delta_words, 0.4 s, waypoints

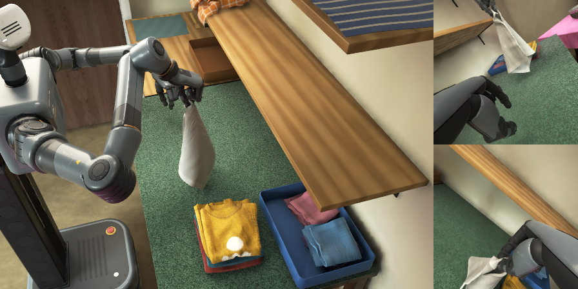R -92 726 972, 0 100 0, 96 0 29, 0, tips 16 37 124, 24 52 125, 6 45 63, -14 43 56. L -201 931 1237, 10 97 -21, -73 21 65, 13, tips 17 -26 124, 25 -67 125, 6 -44 75, -13 -40 67. Base. Camera 1070, -1 68 73, 100 2 0

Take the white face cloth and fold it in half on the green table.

R right 0 tipright 1 open 1t503519493i498482492m500500500r500500500 L up 1 away 1 cw 1 open 1t500500500i500500500m500500500r500500500 B500500500
